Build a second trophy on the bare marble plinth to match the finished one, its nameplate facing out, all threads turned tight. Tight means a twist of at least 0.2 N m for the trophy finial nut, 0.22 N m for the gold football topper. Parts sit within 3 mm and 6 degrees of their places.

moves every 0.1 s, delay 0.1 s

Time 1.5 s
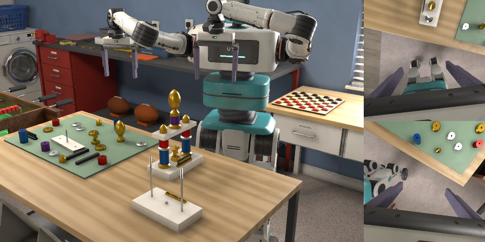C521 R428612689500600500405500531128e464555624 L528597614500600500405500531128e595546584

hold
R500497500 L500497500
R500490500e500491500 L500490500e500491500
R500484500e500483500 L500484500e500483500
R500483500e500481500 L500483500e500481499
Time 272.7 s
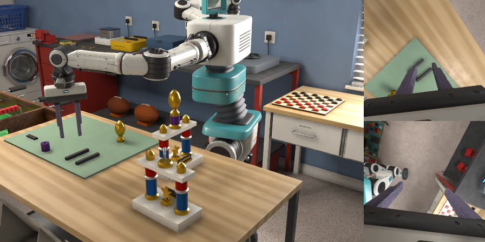C521 R566605806500600500540500592128e498548777 L402631564501600500405501469046e476570557

L460513535
L460514536
L461514536
L461513535
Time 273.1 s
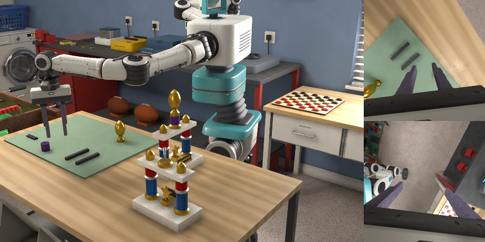C521 R566605806500600500540500592128e498548777 L384637580501600500405501469046e458576570

L463514533
L473516524
L484517513
L493511503
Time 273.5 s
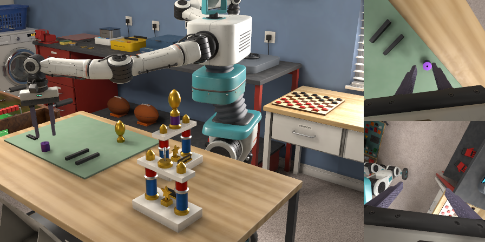C521 R566605806500600500540500592128e498548777 L370643594501600500405501469046e444579589

L498504500
hold
hold
L500507500
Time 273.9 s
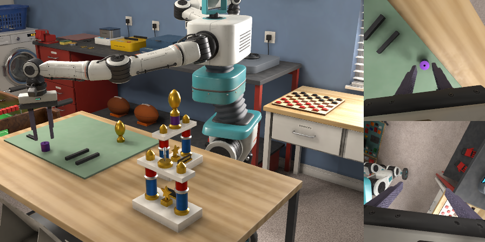C521 R566605806500600500540500592128e498548777 L368646595500600500405500469046e443580592

L500513499
L500518500
L500519500
L501516500
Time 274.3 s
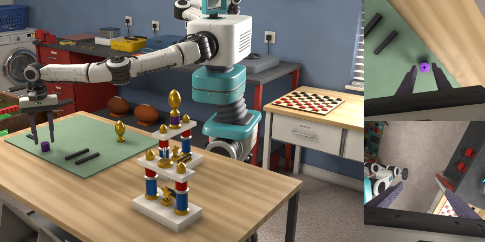C521 R566605806500600500540500592128e498548777 L368651595500600500405500469046e443582592

L500510499
L500504500
L500501500
hold
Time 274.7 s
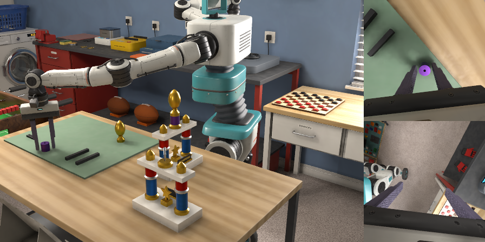C521 R566605806500600500540500592128e498548777 L368656595500600500405500469046e443584593

L500500500500500500460
L500500500500500500460
L500500500500500500460
hold
L500500500500500500469
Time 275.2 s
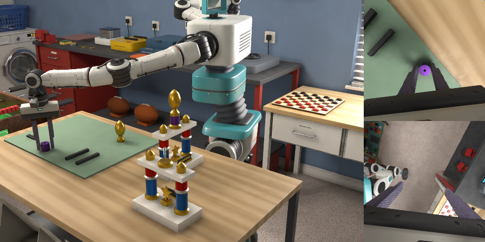C521 R566605806500600500540500592128e498548777 L368656595500600500405500469031e443584593

hold
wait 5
L502489498
L506478494
L519476482
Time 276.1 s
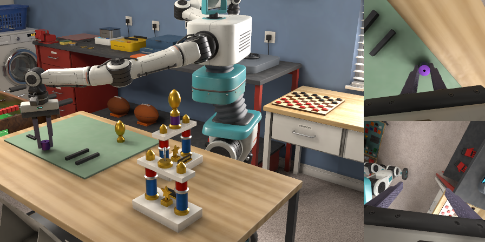C521 R566605806500600500540500592128e498548777 L369653594500600500405500469030e444583592

L532479471
L538481465
L539482465
L540484465
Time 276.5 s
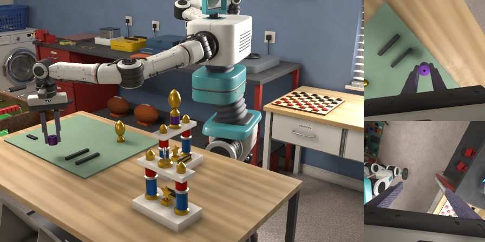C521 R566605806500600500540500592128e497548777 L382644581499600499405499469030e455579574

L540484464
L540484464
L540484465
L539483465
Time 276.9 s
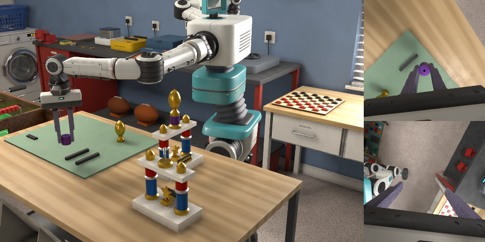C521 R566605806500600500540500592128e498548777 L399637566499600500405499469030e472572559

L539483465
L540484465e540484487
L540484465e540486490
L539484465
